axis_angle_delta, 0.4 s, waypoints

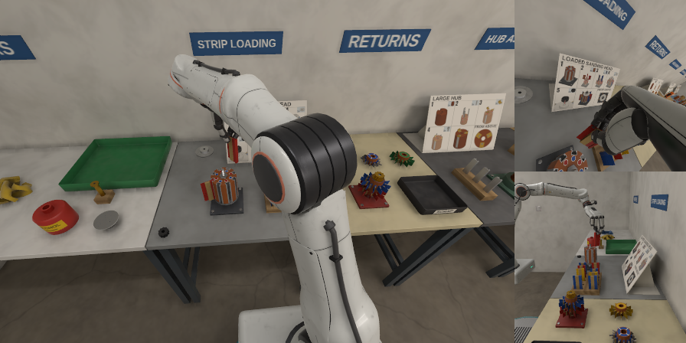R 691 192 299, 1 1 -100, 71 -71 0, 2, tips 22 54 176, 34 77 178, 10 78 177, -14 61 79, -31 59 72. Base. Camera 24 150 756, 72 -6 -69, -9 -100 0

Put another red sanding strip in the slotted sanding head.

position: 0.5 6.0 -0.8; rotation: 0.00 0.00 -1.00 22.1; gripper: 0.0; thumb: 0.5 3.3 -1.4; index: -0.4 -1.7 -0.7; middle: -0.2 -1.5 -0.8; ring: 0.0 0.0 0.0; little: 0.1 0.0 0.0
base: 0.0 0.0 0.0
